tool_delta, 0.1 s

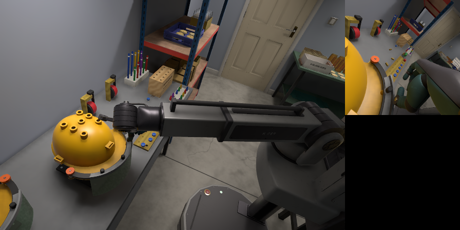R -45 578 524, 1 100 4, 30 -4 95, 8, tips 17 29 104, 18 67 105, 7 36 87, -9 31 78, -18 31 69. Base. Camera 782, 12 65 75, 98 -18 0

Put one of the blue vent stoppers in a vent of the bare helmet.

R488514495500501493501t500500500i500500500m500500500r500500499l500500500 B500500500
